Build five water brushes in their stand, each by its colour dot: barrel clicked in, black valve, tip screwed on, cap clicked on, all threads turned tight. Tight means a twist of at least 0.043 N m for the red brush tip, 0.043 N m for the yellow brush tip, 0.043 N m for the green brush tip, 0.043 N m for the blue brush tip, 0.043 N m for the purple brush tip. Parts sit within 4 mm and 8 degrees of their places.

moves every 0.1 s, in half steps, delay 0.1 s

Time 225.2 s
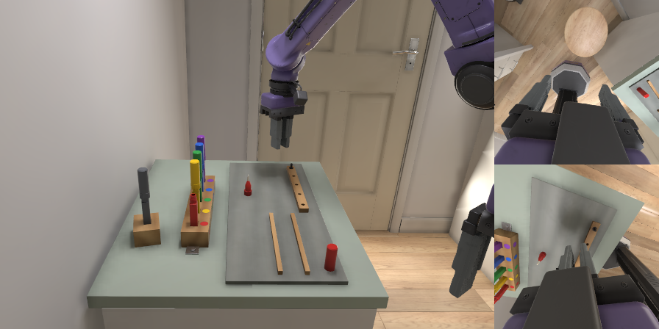C524 R525584469500600500585500552016e572470431 L565567314500600500442500582094e639475301

R539526548502480501500
hold
R507502507
R502500501
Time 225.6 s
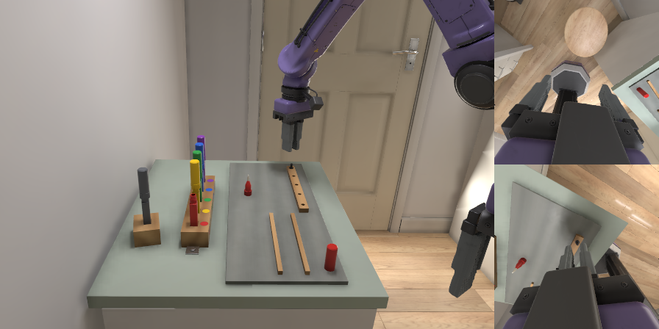C524 R531588476500600500579500561016e571471435 L565567314500600500442500582094e639475301

hold
hold
R499522502
R497544500
R498558499
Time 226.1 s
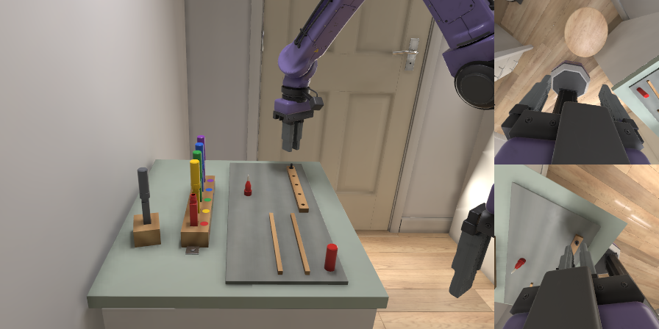C524 R531588477500600500579500561016e570471435 L565567314500600500442500582094e639475301

R497556500
R498544499
R500530500
R501516498
